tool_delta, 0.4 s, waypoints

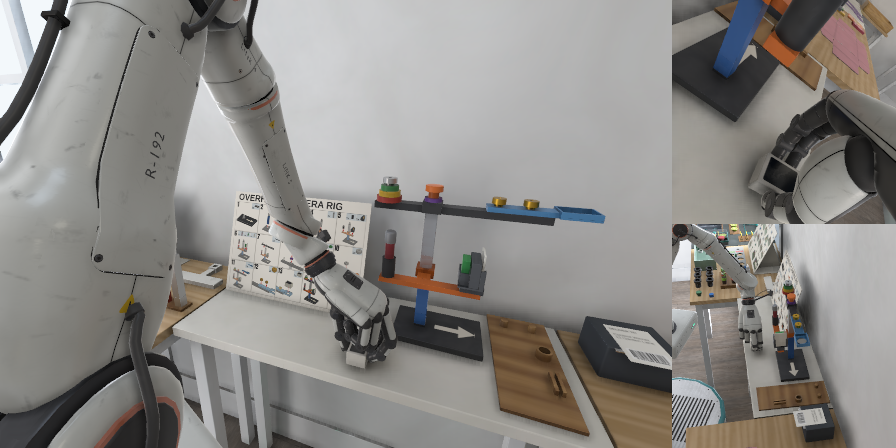R 54 446 525, 0 100 0, 94 0 -35, 37, tips 21 36 177, 34 94 178, 9 95 178, -14 57 91, -30 56 82. Camera 481, 0 31 95, 100 -1 0

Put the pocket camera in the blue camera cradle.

R499503479500500498484t502519495i498489497m500492497r500500494l501501495
